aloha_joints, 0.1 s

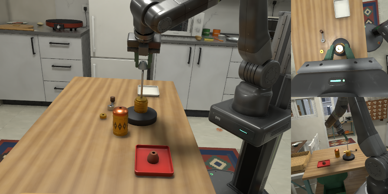R joints 8 32 81 -24 81 -55, 503 -209 229, -28 -38 -88, -80 60 0, 34. Torso joints 443. Camera 991 470 452, -55 -74 -39, -81 58 6
[0.146, 0.567, 1.417, -0.423, 1.409, -0.952, 0.31, 0.443]

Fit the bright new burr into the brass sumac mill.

[0.147, 0.573, 1.422, -0.425, 1.400, -0.948, 0.00, 0.443]
